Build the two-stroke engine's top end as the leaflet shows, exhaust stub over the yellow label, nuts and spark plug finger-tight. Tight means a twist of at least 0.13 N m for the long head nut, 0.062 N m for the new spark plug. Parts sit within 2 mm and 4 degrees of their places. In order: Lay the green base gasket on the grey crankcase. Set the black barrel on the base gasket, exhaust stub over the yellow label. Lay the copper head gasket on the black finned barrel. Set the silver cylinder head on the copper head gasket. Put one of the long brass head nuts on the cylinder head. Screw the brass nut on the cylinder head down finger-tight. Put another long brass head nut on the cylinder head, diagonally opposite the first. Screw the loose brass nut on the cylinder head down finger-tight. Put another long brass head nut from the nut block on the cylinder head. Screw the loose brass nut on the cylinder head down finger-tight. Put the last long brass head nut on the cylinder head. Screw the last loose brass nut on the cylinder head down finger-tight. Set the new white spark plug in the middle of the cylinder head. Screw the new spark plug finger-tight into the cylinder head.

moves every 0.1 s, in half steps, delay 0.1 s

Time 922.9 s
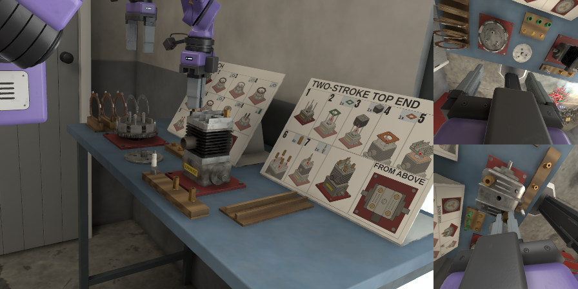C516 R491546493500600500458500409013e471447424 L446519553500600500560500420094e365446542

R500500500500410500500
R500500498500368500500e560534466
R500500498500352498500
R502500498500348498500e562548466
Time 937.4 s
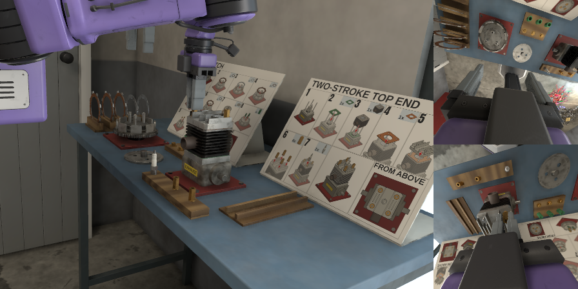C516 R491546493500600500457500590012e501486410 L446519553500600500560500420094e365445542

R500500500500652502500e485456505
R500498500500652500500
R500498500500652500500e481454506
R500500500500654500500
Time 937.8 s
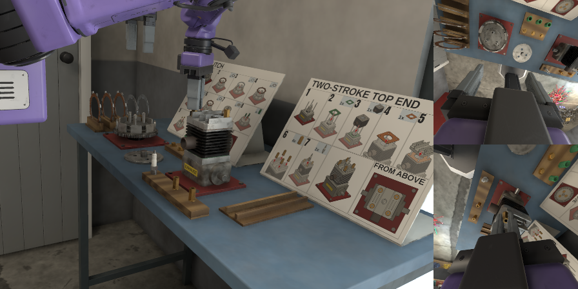C516 R491546493500600500542500591012e498478410 L446519553500600500560500420094e365445542

R500500500500654502500e477452510
R500500500500654502500
R500500500500652502500e471450513
R500500500500652500500
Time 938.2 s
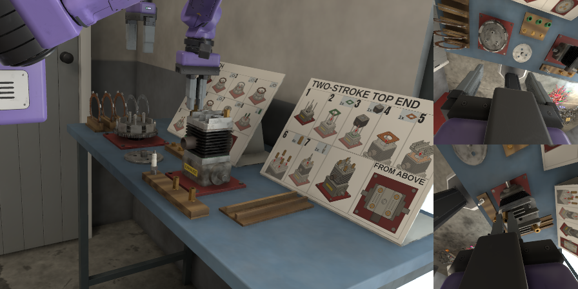C516 R491546493500600500597500526012e494470412 L446519553500600500560500420094e365445542

R500500500500652500500e464450518
R500500500500654500500
R500500500500654502500
R500500500500654502500e451450525
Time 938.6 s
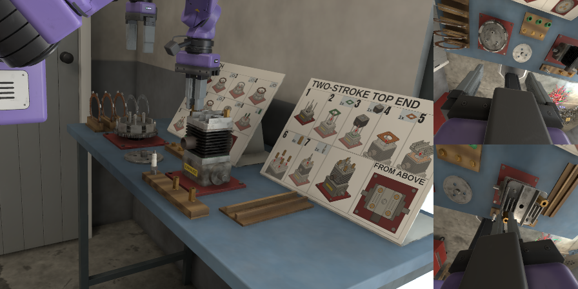C516 R491546493500600500582500443012e489461415 L446519553500600500560500420094e365445542

R500500500500652502500
R500500500500652500500e447456531
R500500500500652500500
R500498500500646500500
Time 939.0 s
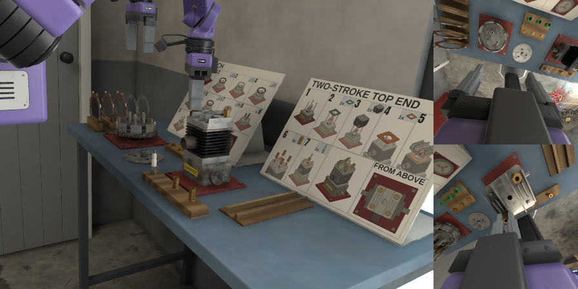C516 R491546493500600500509500400012e480453419 L446519553500600500560500420094e365445542

R500498500500604500500
R500498500500550500510e481490512
R500498500500472500500
R500498500500410500500e543526476
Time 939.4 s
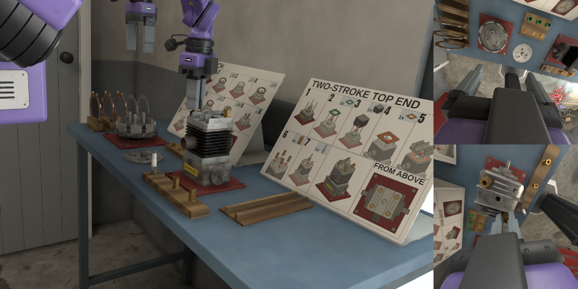C516 R491546493500600500456500410022e472447424 L446519553500600500560500420094e365445542

R500500498500368500500
R500500498500352498500e562544466
R500500500500348498500
R500500500500346498500e557552472
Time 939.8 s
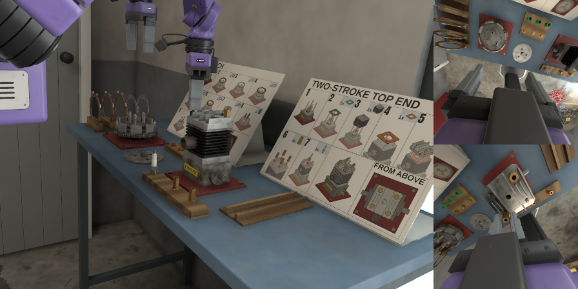C516 R491546493500600500525500403022e479452419 L446519553500600500560500420094e364445542

R500500500500346498500
R502500500500348500500e549556477
R502500500500348500500
R502500500500348500500e540558482
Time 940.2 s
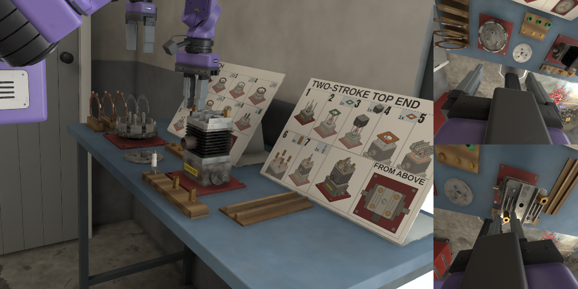C516 R491546493500600500590500457022e488460415 L446519553500600500560500420094e365445542

R500500500500348498500
R500500500500348498500e532556485
R500500500500348498500
R500500498500346500500e527554489
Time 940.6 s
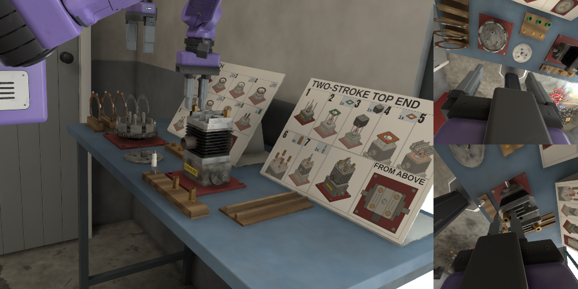C516 R491546493500600500591500541022e494469412 L446519553500600500560500420094e365445542

R500500500500346500500
R500500500500346500500e521550492
R500502500500348498500
R500502500500348498500e517552494
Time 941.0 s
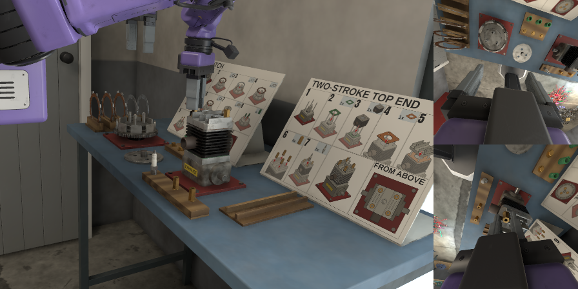C516 R491546493500600500526500596022e498478410 L446519553500600500560500420094e365445542

R500500500500348498500
R500500500500348500500e514554497
R500500498500348500500
R500502500500346500500
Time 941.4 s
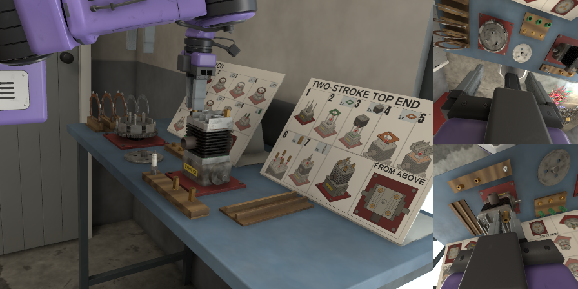C516 R491546493500600500443500582022e501486410 L446519553500600500560500420094e365445542

R500500500500346500500e508550499
R500500500500354500500
R498500500500396500500
R500500500500450500478
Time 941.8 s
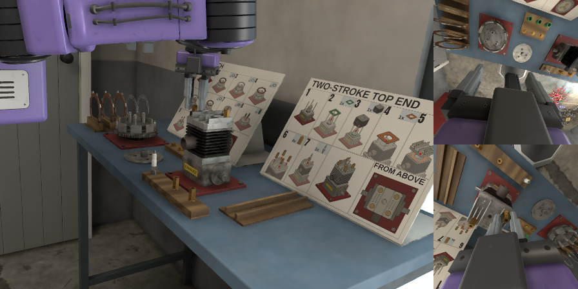C516 R491546493500600500401500511022e502494410 L446519553500600500560500420094e365445542

R500500500500528500500
R500500500500592500500e496472498
R500500500500634500500
R500500500500650500500e494462497
